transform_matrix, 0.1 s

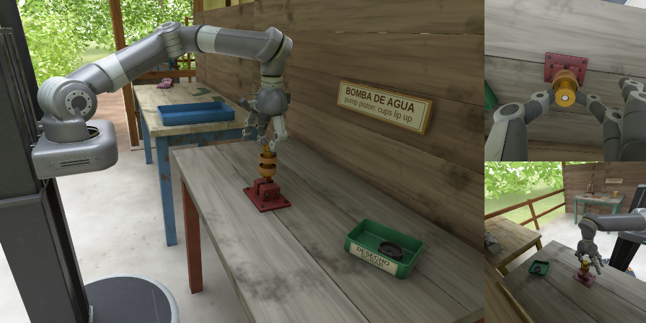R 598 -192 1012, 0 0 -100, -7 100 0, 28, tips 0 -27 175, 30 99 175, 0 24 177, -30 98 175. Camera 184 -966 1334, 36 85 -40, 92 -38 1
matrix: -0.997 -0.073 0.004 0.598 -0.073 0.997 0.001 -0.192 -0.004 0.001 -1.000 1.012; gripper: 0.028; thumb: 0.000 -0.027 0.175; index: 0.030 0.099 0.175; middle: 0.000 0.024 0.177; ring: -0.030 0.098 0.175

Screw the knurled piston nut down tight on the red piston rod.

matrix: -0.994 -0.108 0.004 0.598 -0.108 0.994 0.002 -0.192 -0.004 0.001 -1.000 1.012; gripper: 0.015; ring: -0.030 0.097 0.175
